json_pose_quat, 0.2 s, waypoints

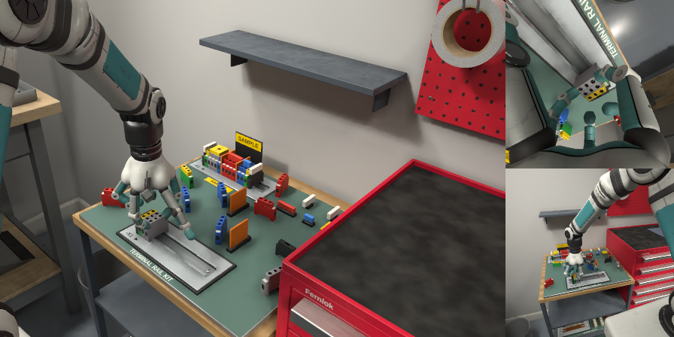R 515 220 68, 1 1 -100, 11 99 1, 103, tips 0 -125 122, 24 -9 146, 16 22 108, -16 22 108, -25 -8 146. Base. Camera 4 -411 650, 70 51 -50, 61 -80 3
{"arm": {"position": [0.515, 0.220, 0.068], "rotation": [0.006, 0.055, 0.998, 0.005], "gripper": 0.103, "thumb": [0.000, -0.125, 0.122], "index": [0.024, -0.009, 0.146], "middle": [0.016, 0.022, 0.108], "ring": [-0.016, 0.022, 0.108], "little": [-0.025, -0.008, 0.146]}, "base": [0.000, 0.000, 0.000]}

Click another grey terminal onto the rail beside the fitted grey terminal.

{"arm": {"position": [0.514, 0.220, 0.070], "rotation": [0.003, 0.056, 0.998, 0.006], "gripper": 0.104, "thumb": [0.000, -0.126, 0.121], "index": [0.015, -0.009, 0.144], "little": [-0.015, -0.008, 0.144]}}
